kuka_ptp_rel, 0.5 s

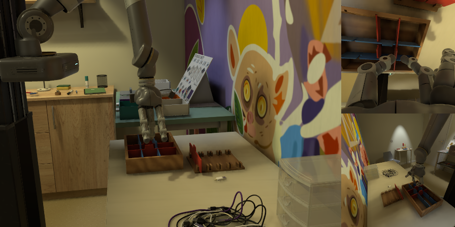R joints -23 47 -29 129 62 19 9, 459 -53 115, 3 -9 -99, 23 -97 10, 12, tips 0 -19 176, 30 115 165, 0 16 178, -30 116 165. Torso joints 872. Camera 562 -1250 482, -2 97 -24, 100 2 -2

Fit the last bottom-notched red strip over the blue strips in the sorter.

PTP_REL {A1 9.64, A2 1.39, A3 6.09, A4 -12.97, A5 -22.34, A6 5.28, A7 -26.88}
GRIP(12.8)
SET_index({index_x 0.0, index_y 5.0, index_z -4.0})
SET_ring({ring_x 0.0, ring_y 4.1, ring_z -3.9})
